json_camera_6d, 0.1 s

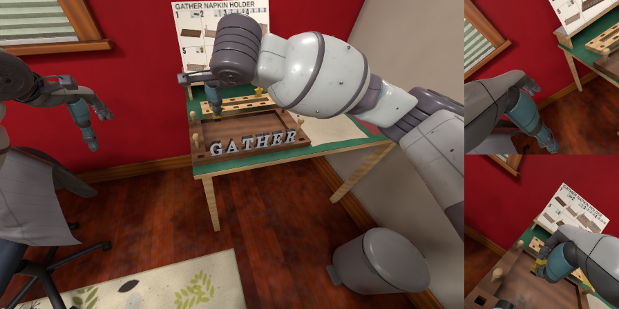R -52 -152 535, -3 53 85, -27 -82 50, 10, tips 22 42 153, 30 73 154, 6 72 154. L -397 -78 503, 0 67 75, 23 73 -65, 119, tips 22 14 152, 30 -130 154, 6 -130 154. Base. Camera 458, 0 -67 -75
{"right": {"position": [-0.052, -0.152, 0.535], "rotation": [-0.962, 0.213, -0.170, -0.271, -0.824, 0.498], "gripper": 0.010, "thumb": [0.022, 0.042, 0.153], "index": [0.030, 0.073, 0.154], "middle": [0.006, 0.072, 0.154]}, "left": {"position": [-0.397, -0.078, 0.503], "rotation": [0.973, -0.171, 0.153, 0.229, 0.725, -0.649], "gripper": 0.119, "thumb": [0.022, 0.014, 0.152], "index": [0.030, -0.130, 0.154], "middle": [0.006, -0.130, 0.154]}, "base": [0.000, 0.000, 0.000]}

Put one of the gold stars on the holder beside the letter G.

{"right": {"position": [-0.070, -0.128, 0.514], "rotation": [-0.961, 0.223, -0.166, -0.277, -0.820, 0.501], "gripper": 0.000, "thumb": [0.022, 0.051, 0.150], "index": [0.030, 0.069, 0.153], "middle": [0.006, 0.069, 0.153]}, "left": {"position": [-0.397, -0.078, 0.502], "rotation": [0.973, -0.171, 0.152, 0.229, 0.726, -0.649], "gripper": 0.119, "thumb": [0.022, 0.014, 0.152], "index": [0.030, -0.130, 0.154], "middle": [0.006, -0.130, 0.154]}, "base": [0.000, 0.000, 0.000]}
